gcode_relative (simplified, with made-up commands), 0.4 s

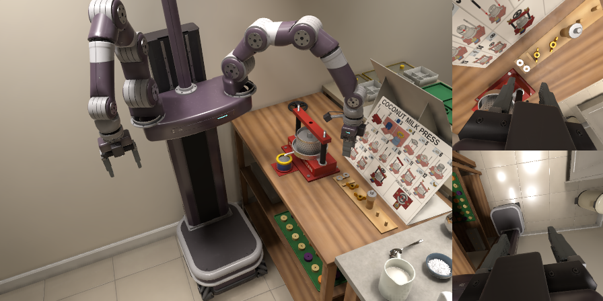R 276 -316 1100, 1 0 -100, -1 -100 0, 78. L 395 472 939, 1 0 -100, 60 -80 0, 50. Base. Camera 1229 -273 1831, -74 24 -63, 38 92 -11

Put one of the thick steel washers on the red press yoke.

T1 G91 G1 X5.4 Y-4.0 Z-2.6 A0.2 B0.2 C0.0 S78.4
T2 G91 G1 X4.7 Y-3.4 Z-0.3 A0.2 B0.3 C0.0 S49.9
M100 (base) 62.6 -37.9 9.8
